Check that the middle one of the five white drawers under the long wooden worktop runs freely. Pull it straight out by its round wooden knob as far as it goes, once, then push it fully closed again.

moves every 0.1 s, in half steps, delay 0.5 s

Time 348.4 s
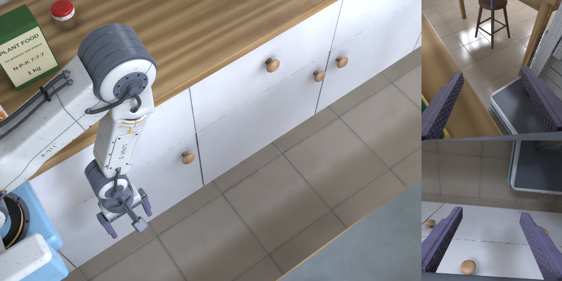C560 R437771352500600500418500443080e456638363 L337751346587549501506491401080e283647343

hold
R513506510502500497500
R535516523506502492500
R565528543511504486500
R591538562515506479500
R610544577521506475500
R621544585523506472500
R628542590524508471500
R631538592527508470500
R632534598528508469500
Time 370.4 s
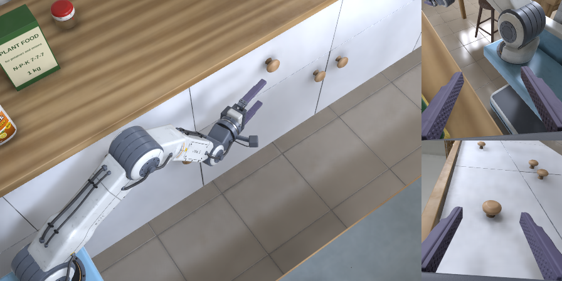C560 R517794457558514580492599488080e446727375 L337751346587549501506491401080e309685287

hold
R500500500
hold
hold
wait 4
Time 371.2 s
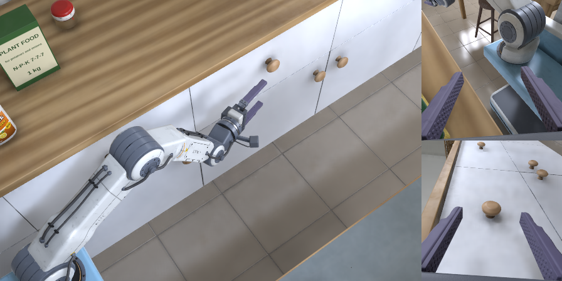C560 R517794457558514580492599488080e446728375 L337751346587549501506491401080e309685287

hold
hold
hold
hold
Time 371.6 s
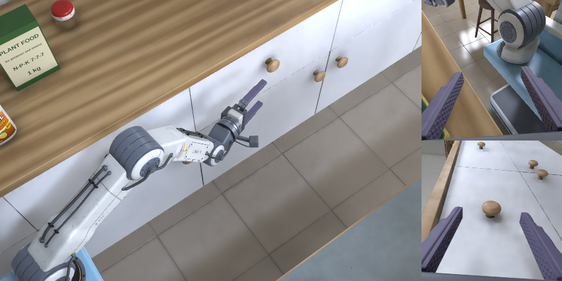C560 R517794457558514580492599488080e446728375 L337751346587549501506491401080e309685287

hold
hold
hold
hold
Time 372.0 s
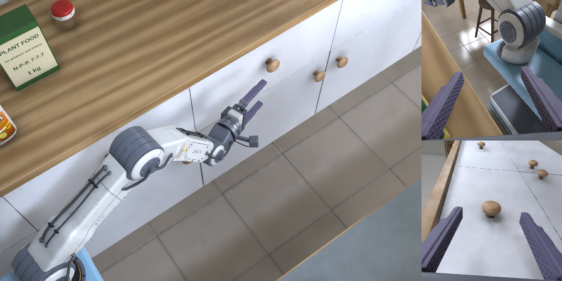C560 R517794457558514580492599488080e446728375 L337751346587549501506491401080e309685287

done
